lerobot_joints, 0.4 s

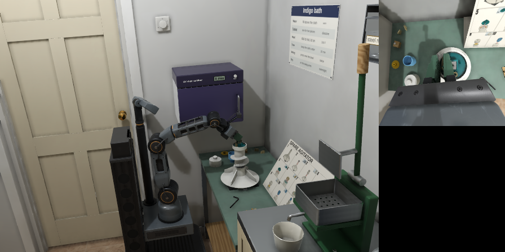R joints 12 -13 87 16 61 158, 473 -40 266, 73 9 -68, 14 -99 1, 11. Torso joints 110. Base. Camera 8 -1577 963, 12 93 -36, 99 -15 -6
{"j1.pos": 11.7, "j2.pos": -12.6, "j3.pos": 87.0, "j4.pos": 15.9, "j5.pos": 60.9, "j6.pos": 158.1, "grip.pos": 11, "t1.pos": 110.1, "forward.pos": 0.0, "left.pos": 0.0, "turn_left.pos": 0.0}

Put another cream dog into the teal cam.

{"j1.pos": 11.7, "j2.pos": -12.6, "j3.pos": 87.0, "j4.pos": 15.9, "j5.pos": 60.8, "j6.pos": 158.0, "grip.pos": 24, "t1.pos": 110.1, "forward.pos": 0.0, "left.pos": 0.0, "turn_left.pos": 0.0}
